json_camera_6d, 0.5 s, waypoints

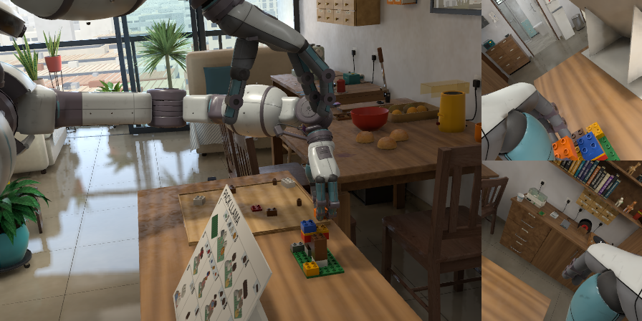R 54 -81 843, 7 95 30, 98 -13 18, 119, tips 21 -14 152, 30 130 154, 6 130 155. L 203 124 1365, 5 95 29, -18 -28 94, 26, tips 21 -33 153, 33 -79 154, 9 -80 154. Base. Camera 684, -7 -95 -30
{"right": {"position": [0.054, -0.081, 0.843], "rotation": [-0.206, -0.279, 0.938, 0.976, -0.130, 0.176], "gripper": 0.119, "thumb": [0.021, -0.014, 0.152], "index": [0.030, 0.130, 0.154], "middle": [0.006, 0.130, 0.155]}, "left": {"position": [0.203, 0.124, 1.365], "rotation": [-0.981, 0.105, -0.160, -0.184, -0.278, 0.943], "gripper": 0.026, "thumb": [0.021, -0.033, 0.153], "index": [0.033, -0.079, 0.154], "middle": [0.009, -0.080, 0.154]}, "base": [0.000, 0.000, 0.000]}

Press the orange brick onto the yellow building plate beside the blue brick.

{"right": {"position": [0.054, -0.080, 0.843], "rotation": [-0.206, -0.280, 0.938, 0.976, -0.130, 0.176], "gripper": 0.119, "thumb": [0.021, -0.014, 0.152], "index": [0.030, 0.130, 0.154], "middle": [0.006, 0.130, 0.155]}, "left": {"position": [0.201, 0.129, 1.366], "rotation": [-0.979, 0.122, -0.164, -0.193, -0.289, 0.937], "gripper": 0.011, "thumb": [0.024, -0.060, 0.145], "index": [0.031, -0.065, 0.150], "middle": [0.008, -0.068, 0.149]}, "base": [0.000, 0.000, 0.000]}
